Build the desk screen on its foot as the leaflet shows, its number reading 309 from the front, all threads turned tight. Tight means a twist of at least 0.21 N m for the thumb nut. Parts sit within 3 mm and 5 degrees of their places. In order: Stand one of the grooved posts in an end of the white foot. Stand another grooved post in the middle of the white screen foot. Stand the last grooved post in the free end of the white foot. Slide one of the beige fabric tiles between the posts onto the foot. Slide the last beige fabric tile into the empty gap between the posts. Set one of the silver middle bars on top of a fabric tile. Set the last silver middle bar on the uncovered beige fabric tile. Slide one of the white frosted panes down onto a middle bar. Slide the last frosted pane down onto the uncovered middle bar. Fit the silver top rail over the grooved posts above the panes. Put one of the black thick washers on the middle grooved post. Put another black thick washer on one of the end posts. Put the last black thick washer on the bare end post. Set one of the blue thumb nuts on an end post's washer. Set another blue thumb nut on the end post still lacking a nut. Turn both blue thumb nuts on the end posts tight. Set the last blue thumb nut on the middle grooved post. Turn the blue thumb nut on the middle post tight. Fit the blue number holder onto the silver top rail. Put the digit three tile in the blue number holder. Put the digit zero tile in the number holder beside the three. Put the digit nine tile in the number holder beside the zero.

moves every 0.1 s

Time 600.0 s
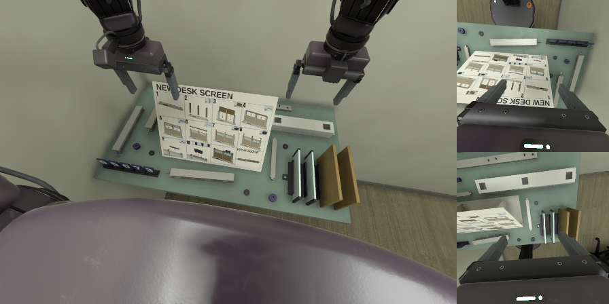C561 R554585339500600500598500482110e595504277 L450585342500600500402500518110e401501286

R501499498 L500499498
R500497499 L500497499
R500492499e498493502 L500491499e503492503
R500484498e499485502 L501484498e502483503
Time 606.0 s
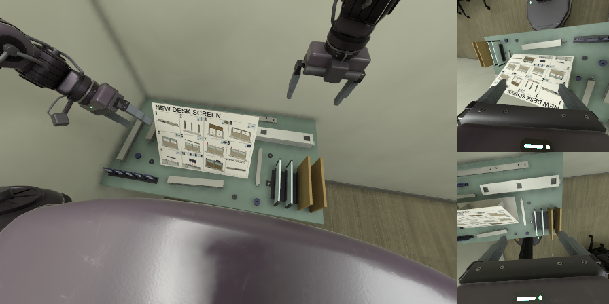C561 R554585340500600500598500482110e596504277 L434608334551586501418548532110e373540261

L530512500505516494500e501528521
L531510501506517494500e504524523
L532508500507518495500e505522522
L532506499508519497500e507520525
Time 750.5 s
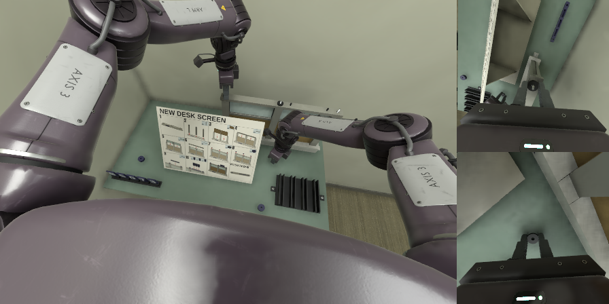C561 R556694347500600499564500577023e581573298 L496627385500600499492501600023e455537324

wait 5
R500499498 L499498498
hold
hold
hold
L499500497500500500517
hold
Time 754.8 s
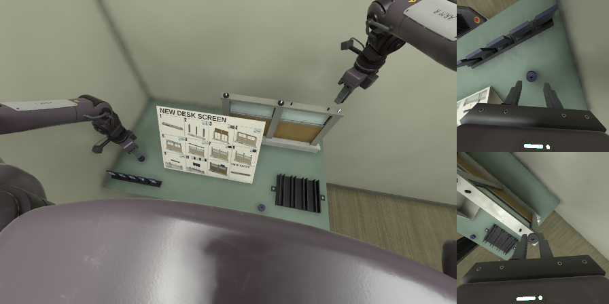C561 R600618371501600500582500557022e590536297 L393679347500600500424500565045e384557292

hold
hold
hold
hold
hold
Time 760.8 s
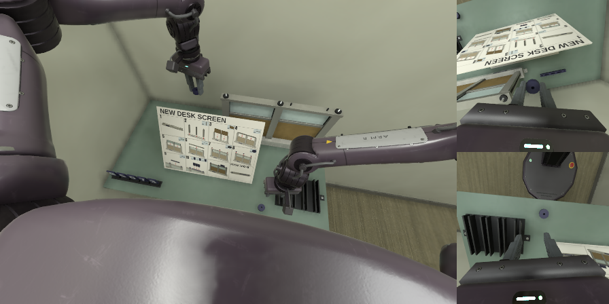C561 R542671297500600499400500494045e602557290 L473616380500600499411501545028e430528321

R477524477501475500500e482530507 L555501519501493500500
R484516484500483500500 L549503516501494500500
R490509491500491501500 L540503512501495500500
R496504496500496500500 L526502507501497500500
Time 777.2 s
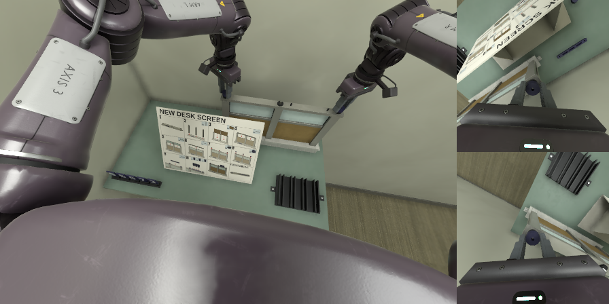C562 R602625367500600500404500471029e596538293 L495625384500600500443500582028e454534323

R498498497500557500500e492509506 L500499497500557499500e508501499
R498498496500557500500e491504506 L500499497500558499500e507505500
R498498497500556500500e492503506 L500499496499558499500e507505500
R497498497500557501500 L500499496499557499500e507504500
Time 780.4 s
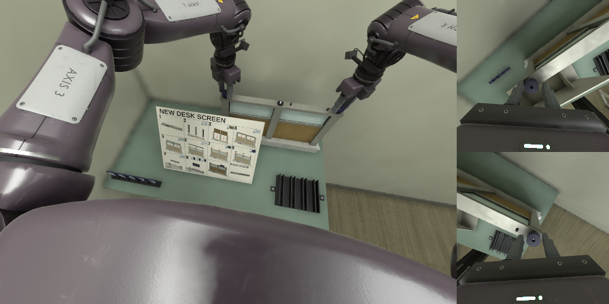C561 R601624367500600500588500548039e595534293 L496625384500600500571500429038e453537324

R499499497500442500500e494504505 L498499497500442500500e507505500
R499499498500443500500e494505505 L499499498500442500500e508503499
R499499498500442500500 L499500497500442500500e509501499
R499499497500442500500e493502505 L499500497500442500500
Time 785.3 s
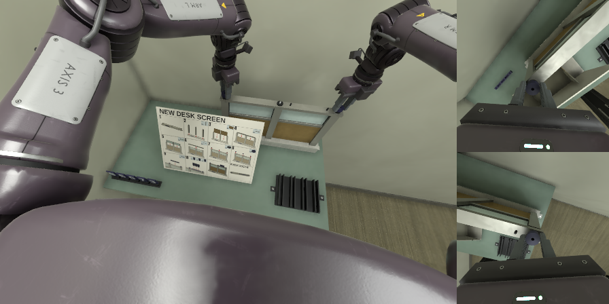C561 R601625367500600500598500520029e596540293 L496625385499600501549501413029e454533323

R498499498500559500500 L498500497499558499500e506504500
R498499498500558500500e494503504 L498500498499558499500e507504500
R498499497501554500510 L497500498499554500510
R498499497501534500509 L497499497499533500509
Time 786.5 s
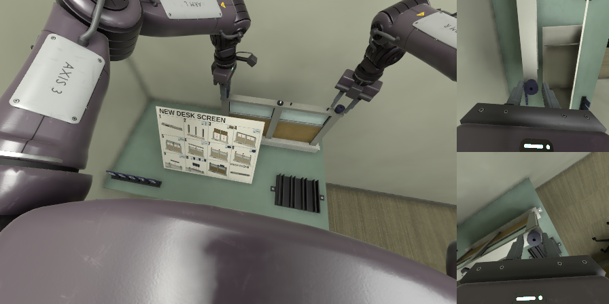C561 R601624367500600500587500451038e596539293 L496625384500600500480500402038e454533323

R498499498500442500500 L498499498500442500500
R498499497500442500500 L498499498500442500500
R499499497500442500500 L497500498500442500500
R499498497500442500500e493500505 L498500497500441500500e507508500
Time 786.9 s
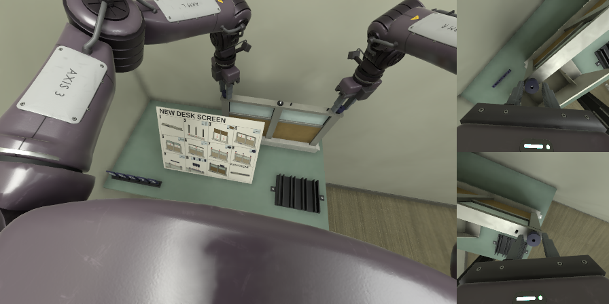C561 R602625367500600500593500537038e595534293 L496625385500600500563500422038e453539324

R498499497500442500500 L499500497500442500500e508501499
R499500497500442500500e494505505 L499499498500442500500e508500499
R499499498500442500500 L499499497500442500500
R499500497500443500500e493506505 L498499497500442500500e508505501
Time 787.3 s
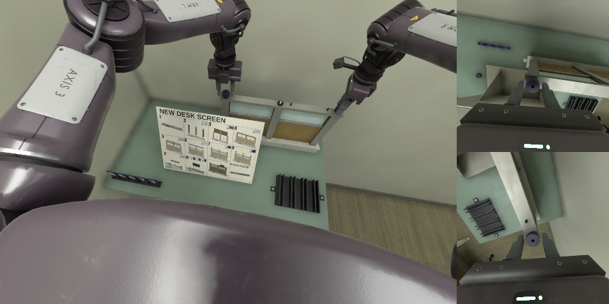C561 R601625367500600500531500595038e595534293 L496625385500600500600500500038e453539324

R499499498500442500500e494506505 L497500497500442500500e508502499
R499499497500442500500e494505505 L498499498500442500500e508501499
R499498498500442500500e494504505 L498499498500442500500e508503499
R498499497500442500500e494505505 L499499497500442500500e508504500
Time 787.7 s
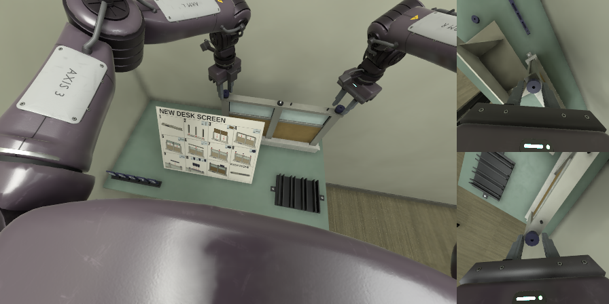C561 R602624367500600500446500584038e595534293 L496625385500600500563500577038e453538324

R498499498500442500500e494505505 L499500497500442500500e508503499
R499499498500442500500e494504504 L498500497500442500500e508504500
R499499498500442500500e494504504 L498499497500442500500e507504500
R499499498500441500500e495504504 L498500497500441500500e508503499
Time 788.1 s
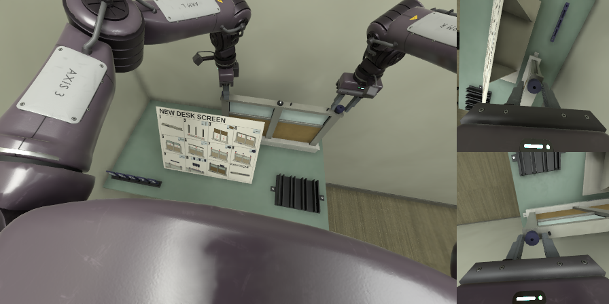C561 R601625367500600500401500511038e595534293 L496625384500600500480500598038e453538324

R498499498500442500500e495504504 L498500498500442500500e508504499
R499499497500442500500e495504504 L498499497500442500500e508504500
R499499497500442500500e495505505 L498499497500442500500e507504499
R499500497500442500500e494505505 L498500497500442500500e508505500
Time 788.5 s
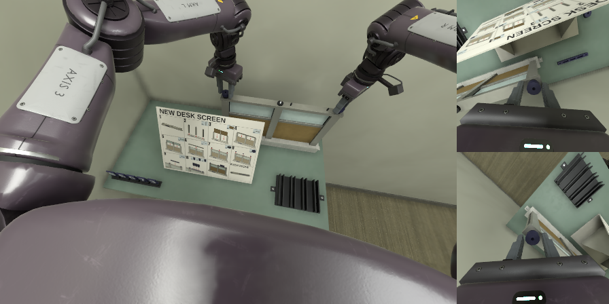C561 R601625367500600500421500438038e595534293 L496625384500600500417500556038e453538324

R499499498500442500500 L498500498500442500500
R498499498500442500500 L498500498500442500500
R498499498500446500462 L497500497500446500462
R498499497500466500500 L498499497500466500500e506507500
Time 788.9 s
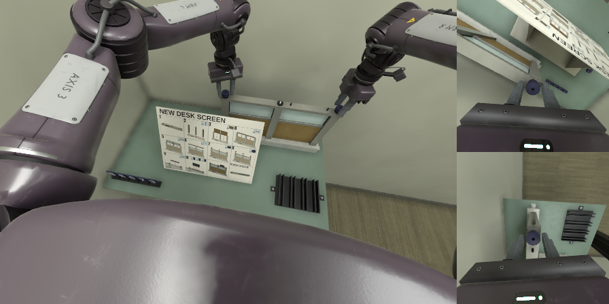C561 R601625367500600500497500400038e594531293 L496625385500600500404500472038e453542325

hold
R499499497500499500500 L499499497
R500499498 L499500497500500500500
L498500497
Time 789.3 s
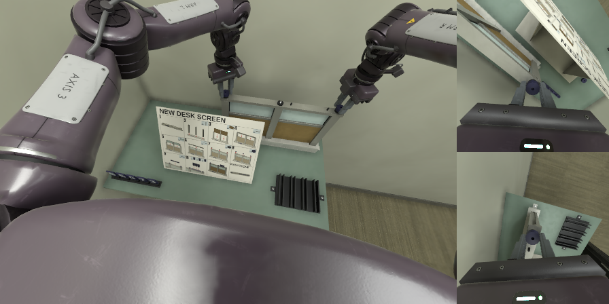C561 R601625367500600500517500401027e594530293 L496625385500600500411500454027e453542325

hold
hold
hold
R499499498500525500500 L498500497500524500500
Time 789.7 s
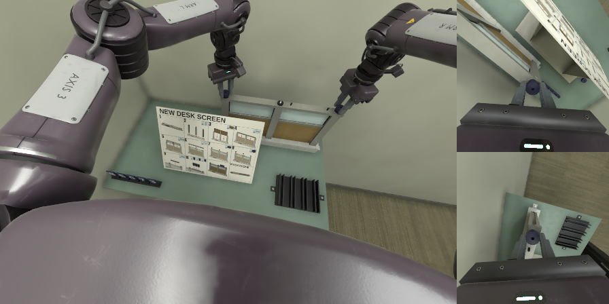C561 R601625367500600500517500401027e594530293 L496625385500600500411500454027e453542325

R499499498500549500500 L498500497500549500500e509492498
R499499498500557500500 L499500497500558499500
R499499498500558500500 L499500497500558499500
R498499497500557500500 L499500497500558499500
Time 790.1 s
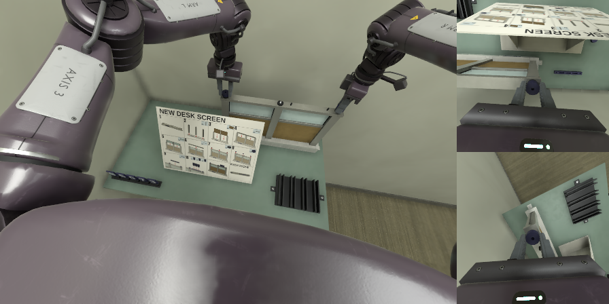C561 R601625367500600500440500420027e595535293 L496625385500600500405500532027e453537324

R498499497500557500500 L499500497499558499500
R498499497500558500500 L499500497499558500500
R498499497500558500500 L500500497499558499500
R498499497500558501500e493506505 L499500496499558499500e507500499
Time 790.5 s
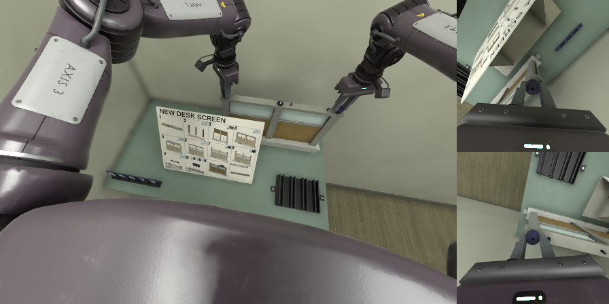C561 R602625367501600500400501494027e596540293 L496625385500600500465500594027e454533323

R498499497500558501500e493502505 L499500496499558499500e506506500
R497499497500557500500e493503505 L499500496499558499500e506507501
R497499497500558500500e493503505 L500500496499558500500e507506500
R497499497500558500500e493503505 L500500496499558500500e508505500
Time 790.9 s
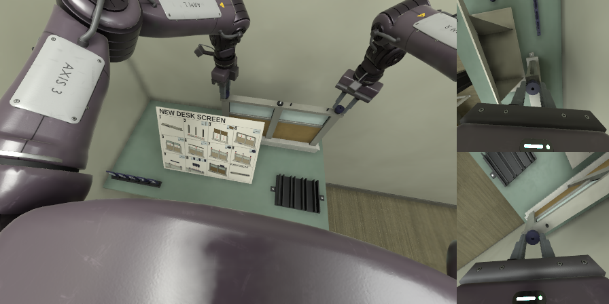C562 R602625367500600500433500574027e596539293 L495625385500600501550500587027e454533323

R496499497500557500500 L500500496499558500500e508506500
R496499498500557500500e492504505 L499500496499558500500e508507501
R496499498501558500500e492500505 L499500496499558500500e508506500
R496499498501558500500e492501505 L499500496499558500500e509505500
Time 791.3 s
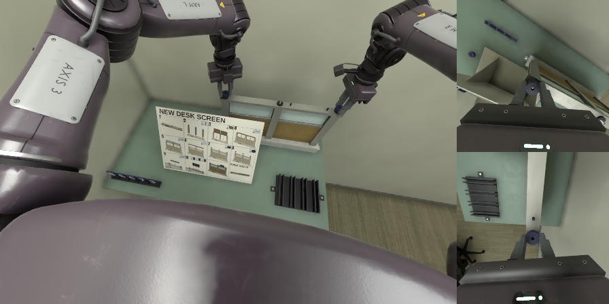C561 R602625367500600500514500599027e596539293 L495625385500600501599500516027e454533323

R496499498501557500500e492504506 L499500496499558500500e508506500
R496499499501558500500e492504506 L499500497499558499500e508507501
R497499499501558500500e493504505 L498500497498558499500e508505500
R497499499501558500500e493503505 L498500497499558499500e507504500
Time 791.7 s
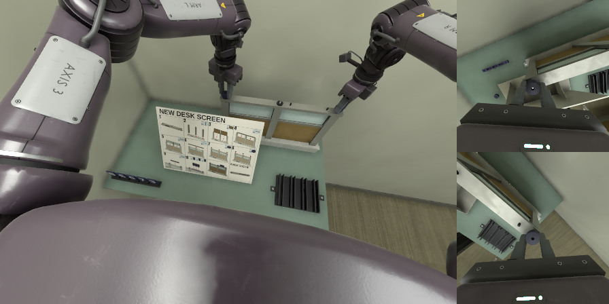C561 R602625367500600500579500561027e596540293 L496625385499600501582501443027e454533323

R497499499501558500500e494503505 L498500497499558499500e506506500
R497499498501558500500e494503504 L498500497499558499500e507506501
R498499498501558500500e494503504 L498500497499558500500e507504500
R498499498501557500500 L497500497499558500500e507504500
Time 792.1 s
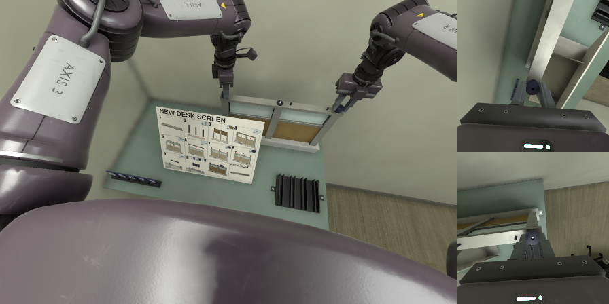C561 R601625367500600500598500478027e596539293 L496625385500600501507501400027e454533323

R499499498501553500511 L497500497499554500511
R499499498501534500500 L497500497499533500500
L498500497499512500500
hold
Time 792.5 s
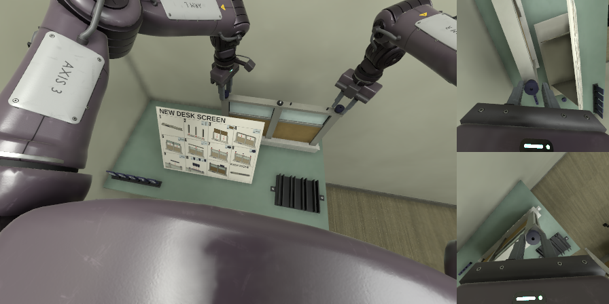C561 R601625367500600500566500425038e596542294 L496625384500600500447500415038e454531323

hold
R498499497500500500500
R498499497500496500500 L498499498500495500500
R498499497500476500500 L498499498500475500500
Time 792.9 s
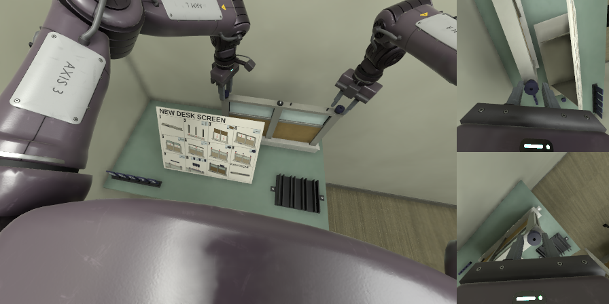C561 R601625367500600500567500426038e597542293 L496625384500600500447500415038e455531323

R499499497500455500500e491494505 L498499499500454500500
R499499497500446500500 L498500498500445500500
R498499497500444500500 L498500498500443500500
R498499498500444500500e489491505 L498500498500443500500
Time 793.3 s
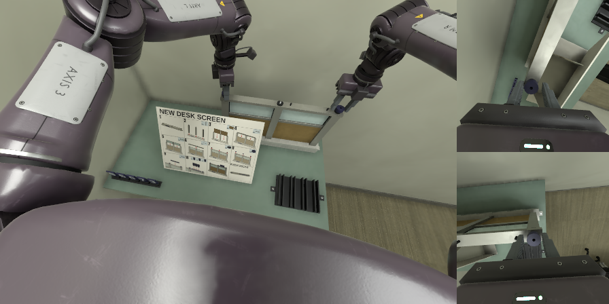C561 R601625367500600500600500494038e596538293 L496625384500600500523500403038e454537324

R498499498500444500500 L498500497500443500500e504511501
R499499497500444500500e493499504 L498499497500443500500e505504500
R499499497500444500500e495505505 L498498498500443500500e506503499
R500499497500444500500e494505505 L499499497500443501500e508503499
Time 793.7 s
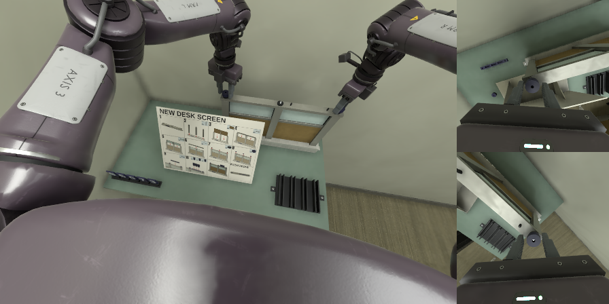C561 R601625367500600500570500571038e595535293 L496625385501600499589499455038e453538324

R499499498500444500500e494504505 L499500497500443501500e508505499
R499499498500444500500e494504505 L499499498500443500500e506504499
R499500498500444500500e494504504 L498500498500443500500e506503500
R498499498500444500500e495504504 L498500498500443500500e507503499
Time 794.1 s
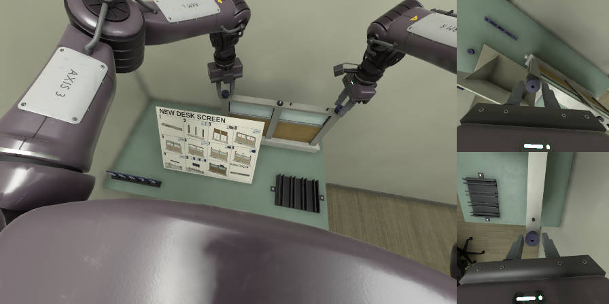C561 R602625367500600500492500600038e595534293 L496625384500600500592500540038e453538324

R498499497500444500500e495504504 L498499497500443500500e507503499
R499499497500444500500e495505504 L498499497500442501500e507503499
R499499498500444500500e495504504 L498499497500442501500e508504499
R499499498500444500500e494504505 L499500497500443500500e507503499
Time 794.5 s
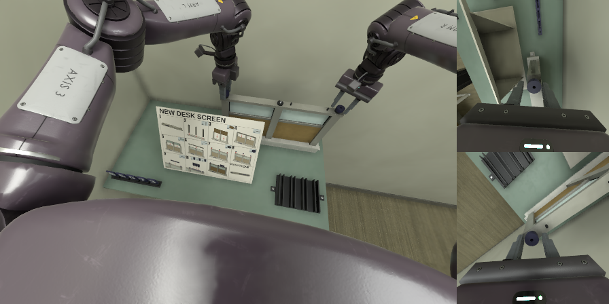C561 R601625367500600500419500559038e595534293 L496625384500600500528500596038e453538324

R498499498500444500500e494504504 L498500497500443500500e507503500
R498499498500444500500e495504504 L498499498500443500500e506506500
R499499498500444500500e495504504 L498499498500443500500e506506500
R499499497500444500500e495505504 L498500497500443500500e508504500
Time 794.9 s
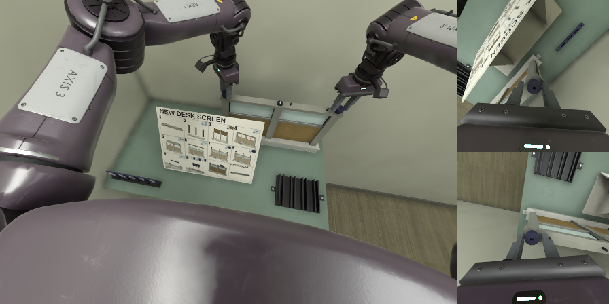C561 R601625367500600500402500478038e595534293 L496625385500600500445500584038e453539324

R499499497500448500500e495506504 L498500497500443500500e508500499
R499500497500468500500 L499500497500443500500
R499500497500489500462 L498499497500446500462e507506500
L498500497500466500500
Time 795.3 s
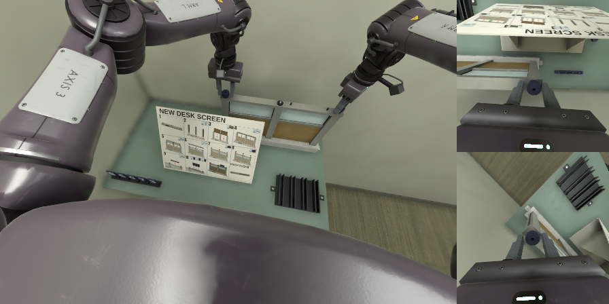C561 R601625367500600500425500434038e595534293 L496625384500600500401500514038e453539324

L498499498
hold
hold
hold
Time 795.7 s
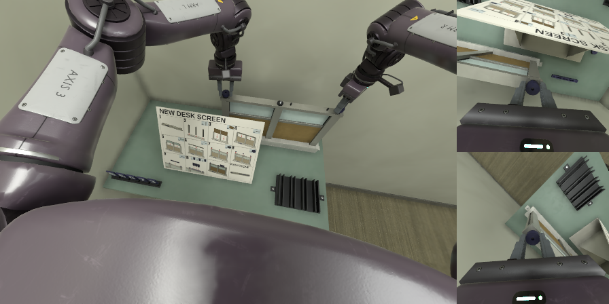C561 R601625367500600500425500434027e595534293 L496625384500600500400500504029e453539324

hold
hold
R498499498500524500500 L498499497500524499500
R498499498500549500500 L498500497500549499500
R499499497500558500500 L499500498500558500500e511491497
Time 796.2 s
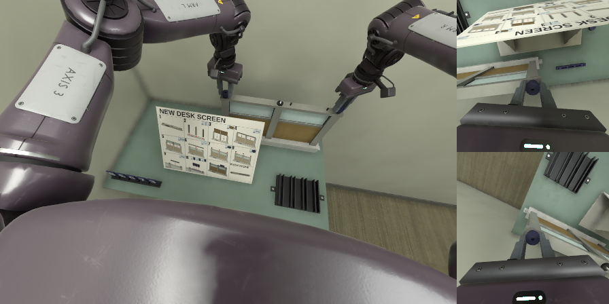C561 R601625367500600500403500475027e595537293 L496625384500600500413500549029e453537324

R499499497500558500500 L499499497500558500500
R499499497500558500500e495511505 L499500497500559499500
R498499497500558500500e494505504 L499500497499559499500e508500499
R497499497500558500500e494502504 L500500497499559500500e508506500
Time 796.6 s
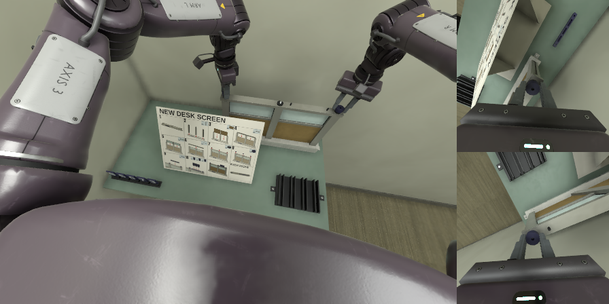C561 R602625367500600500419500559027e596540293 L495625385500600500484500599029e454532323

R497499497500558500500 L500500497499558499500e507509501
R497499497500558500500e493503505 L500500496499558499500e506506500
R497499497500558500500e492501505 L500500496499558499500e507505500
R497499498500558500500e492502506 L500500495499559500500e507506500
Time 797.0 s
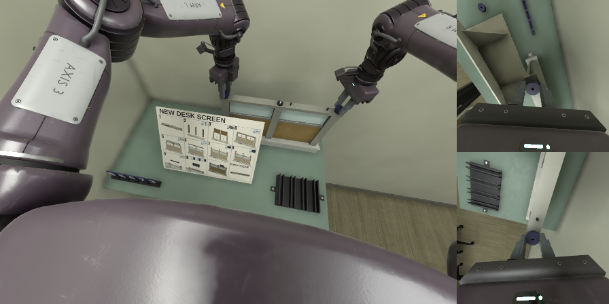C562 R602625367500600500484500599027e597539293 L495625385500600500557500582029e454533323

R497499498500559500500 L500500495500559500500e506504500
R497499498500559500500e491504507 L500500494499559499500e506505500
R497499499500559500500e490501507 L499500494499559500500e506505500
R497499499500560500500 L498500495499559500500e506505500
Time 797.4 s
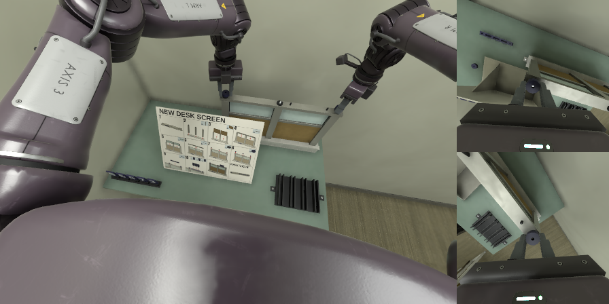C561 R601625367500600500573500568027e596539293 L496625385499600501600501496027e454533323

R497499499501560500500e492505506 L497500497499559499500e505504500
R497499499501560500500e493501505 L498500498499559499500e506504500
R498499499500556500500 L498500498500556500500e507504500
R498499498500536500500e493504505 L499500497500535500500
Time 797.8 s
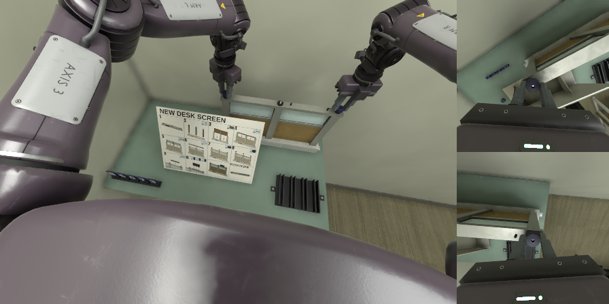C561 R602625367500600500600500493029e596540294 L496625385500600500567500426029e454533323

L499500497500514500500
hold
hold
R498499497500511500500
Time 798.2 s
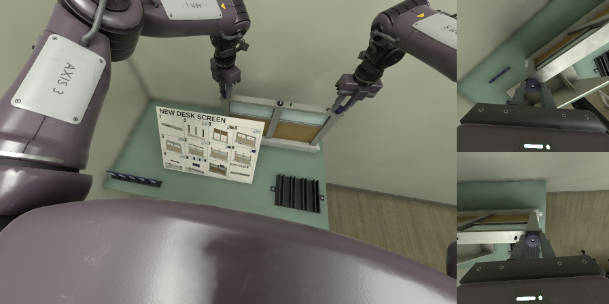C561 R602625367500600500599500486028e596540293 L496625384500600500563500422028e454532323

R498499497500520500500e493503505
R498499497500515500500
R497499497500506500500
hold
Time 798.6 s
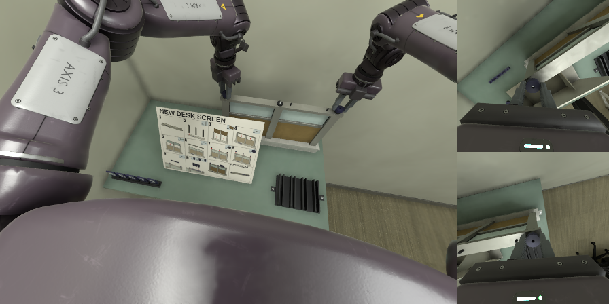C561 R602625367500600500596500470027e596540293 L496625384500600500563500422028e454532323

hold
R498499497500502500511 L499500497500501499510
hold
hold
R498499497
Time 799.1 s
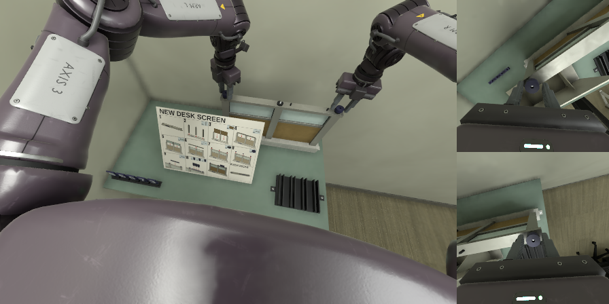C561 R601625367500600500595500469038e596540293 L496625384500600500562500422038e454532323

L498499499
hold
R498496496500499500500 L497497498500498500500
R497491494500497500500 L496494497500495500500
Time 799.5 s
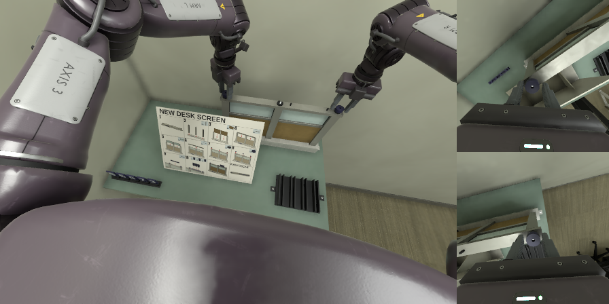C561 R601625367500600500595500469038e596539293 L496625384500600500563500422038e454532323

R494484487500490500500 L495487495500489499500
R489478477500481500500e514480485 L492481493499481498500
R484474466500473500500e519473477 L488477491499473498507
R478475455500466500500e523475470 L485475490499466498500
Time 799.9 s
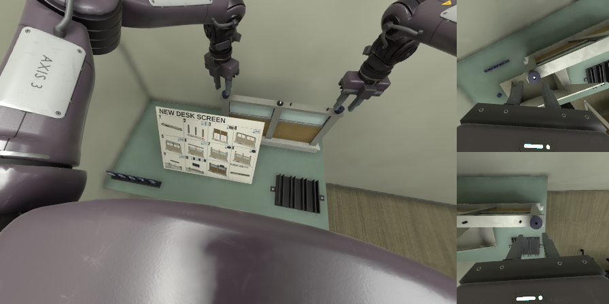C562 R597616358500600500600500496038e604530284 L493617382502600500582498442038e447529322

R476479451500464500500e519475469 L480479488498463498500
R477484453499467500500e514479473 L473488486497462498500e470496497
R480489463499474500500e509488481 L466499485497462498500e462500496
R486493476499483500500 L459509483496462497500e455509494
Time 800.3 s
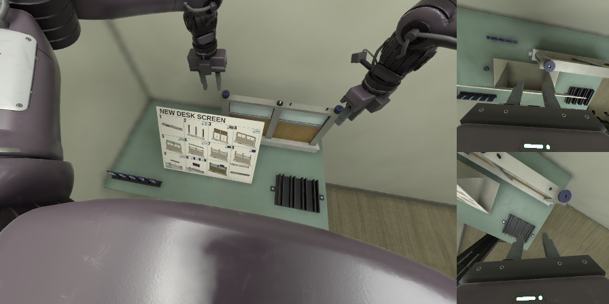C561 R588609340500600501590499543038e613522272 L482612378506600499600494496038e431527321

R493496487499491500500 L455516482496462497500
R496498495499496500500 L454517481496463498500
L455515480495463498500
L458510480495462498500e464507482
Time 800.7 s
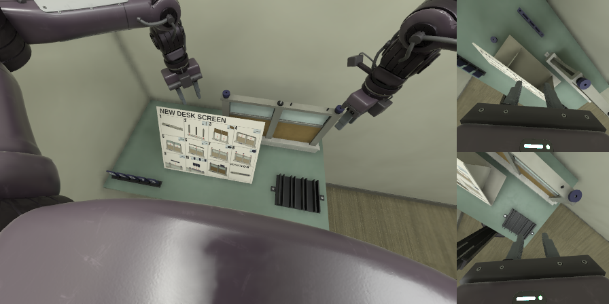C561 R587608336500600500586500551038e615521269 L463619369511599498585491552045e409534314

L463505480495462499500e470502481
R501499498 L468500480494463499500e473504481
L472499482494465499500
L476498485495469499500
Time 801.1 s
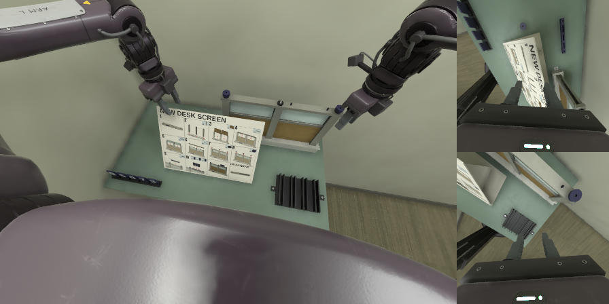C561 R587608337500600500586500551038e615521270 L449620362515599497544496590045e395536305

L481498488496476499500
L488498492497485499500
L494499495498492500500
L498499497499497500500
